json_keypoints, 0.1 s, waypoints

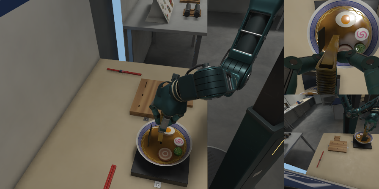R -2 410 212, 12 13 -98, -92 -36 -16, 13, tips 0 -14 152, 15 8 152, -11 6 151. Base. Camera -349 635 729, 66 -30 -69, -43 -90 -2
{"arm": {"points": [-16.0, 394.5, 330.0, 13.1, 415.9, 214.4, -16.9, 404.1, 209.3], "thumb": [0.0, -14.1, 151.7], "index": [14.6, 8.4, 151.6], "middle": [-11.2, 6.5, 151.3]}, "base": [0.0, 0.0, 0.000]}

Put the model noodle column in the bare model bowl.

{"arm": {"points": [-12.7, 392.7, 323.4, 8.9, 412.6, 206.6, -9.6, 405.5, 203.7], "thumb": [0.0, 1.5, 143.8], "index": [-5.3, -2.5, 139.7], "middle": [6.8, -3.8, 139.9]}, "base": [-0.1, 0.0, 0.000]}
